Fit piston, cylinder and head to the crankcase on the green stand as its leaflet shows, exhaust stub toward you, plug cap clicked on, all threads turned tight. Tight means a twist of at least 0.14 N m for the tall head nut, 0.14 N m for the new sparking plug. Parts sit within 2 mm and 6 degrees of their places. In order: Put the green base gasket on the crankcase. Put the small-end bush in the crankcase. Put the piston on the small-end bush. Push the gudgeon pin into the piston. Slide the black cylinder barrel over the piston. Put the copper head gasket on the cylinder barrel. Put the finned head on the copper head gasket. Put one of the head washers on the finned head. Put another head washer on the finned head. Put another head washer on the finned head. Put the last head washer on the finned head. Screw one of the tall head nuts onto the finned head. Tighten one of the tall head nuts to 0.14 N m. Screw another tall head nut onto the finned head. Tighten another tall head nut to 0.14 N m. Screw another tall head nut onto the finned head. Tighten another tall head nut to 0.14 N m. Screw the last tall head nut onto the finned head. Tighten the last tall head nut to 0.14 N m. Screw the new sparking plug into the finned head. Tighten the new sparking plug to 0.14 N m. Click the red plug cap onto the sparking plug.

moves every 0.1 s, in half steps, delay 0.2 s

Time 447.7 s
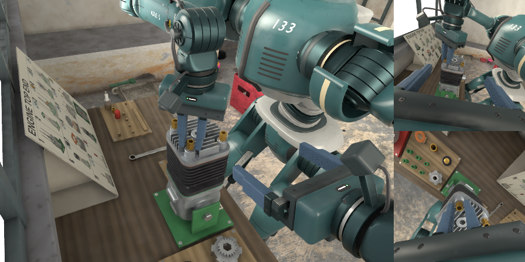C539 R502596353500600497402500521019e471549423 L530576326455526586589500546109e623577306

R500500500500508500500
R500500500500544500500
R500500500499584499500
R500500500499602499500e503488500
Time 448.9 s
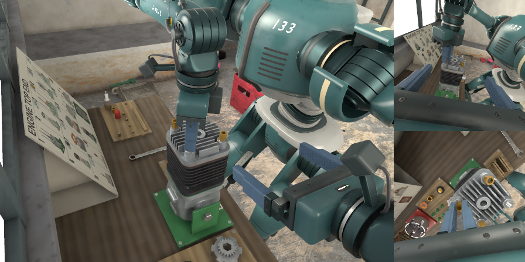C539 R502596353499600497519503598013e472544423 L530576326455526586589500546109e623576306

R499500501499604499500
R499500501499604499500e506482503
R499500501499604499500
R500500500499606499500e507478504
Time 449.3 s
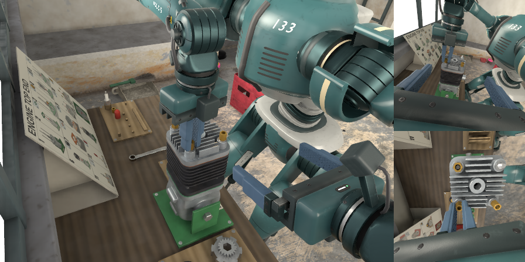C539 R502596353499600497584502554013e473540424 L530576326455526586589500546109e623577306

R500500500499604496500
R500500500499604496500e510476504
R499500501499606499500
R500500500499606499500
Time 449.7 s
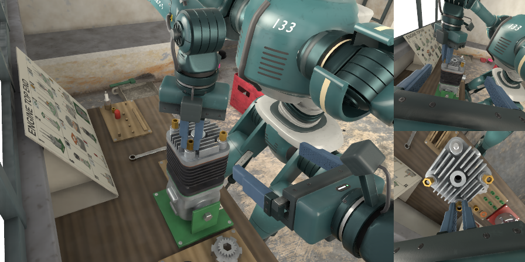C539 R502596353499600497597500478013e474536424 L530576326455526586589500546109e623576306

R500500500499604499500e511476506
R500500500499604499500
R500500500499604496500e514476503
R500500500499606496500
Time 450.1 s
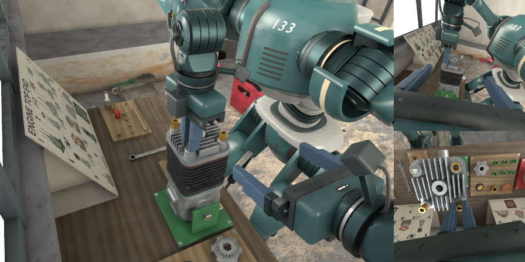C539 R502596353499600497551498414013e478531425 L530576326455526586589500546109e623577306

R500500500499606499500
R500500500499606499500e521472501
R500500500499596499500
R500500500499560499500
